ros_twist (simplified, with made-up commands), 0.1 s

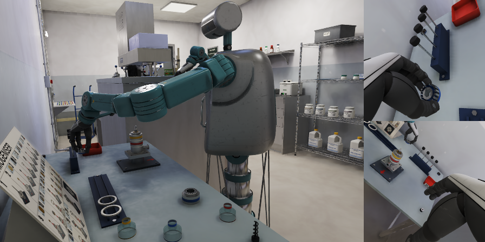R 332 -228 348, 0 0 -100, 70 71 0, 96, tips 15 -12 123, 21 106 124, 4 106 125. L 570 363 126, 1 1 -100, -98 18 0, 31, tips 15 -24 125, 24 -69 126, 6 -69 125. Base. Camera -109 1109 393, 32 -93 -18, -95 -32 -3

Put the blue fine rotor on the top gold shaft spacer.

right_twist: {linear: {x: 0.000, y: 0.000, z: 0.000}, angular: {x: 0.00, y: 0.00, z: 0.00}}
right_gripper: {position: 0.096}
right_thumb: {thumb_x: 0.000, thumb_y: 0.000, thumb_z: 0.000}
right_index: {index_x: 0.000, index_y: 0.000, index_z: 0.000}
right_middle: {middle_x: 0.000, middle_y: 0.000, middle_z: 0.000}
left_twist: {linear: {x: -0.122, y: -0.184, z: 0.133}, angular: {x: -0.02, y: 0.02, z: -0.35}}
left_gripper: {position: 0.016}
left_thumb: {thumb_x: 0.000, thumb_y: 0.000, thumb_z: 0.000}
left_index: {index_x: 0.000, index_y: 0.000, index_z: 0.000}
left_middle: {middle_x: 0.000, middle_y: 0.000, middle_z: 0.000}
cmd_vel: {linear: {x: 0.000, y: 0.000}, angular: {z: 0.00}}
